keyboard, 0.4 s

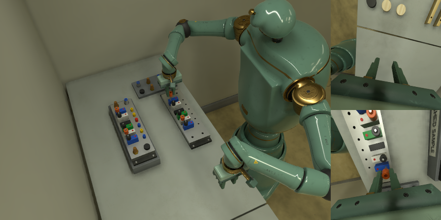R -28 1005 991, 0 100 0, -92 0 -39, 20. L 174 937 461, 0 100 0, -92 0 -39, 36. Camera 1920, -4 75 66, 100 5 0

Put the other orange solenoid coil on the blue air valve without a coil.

R> a1 f5 w1 x20
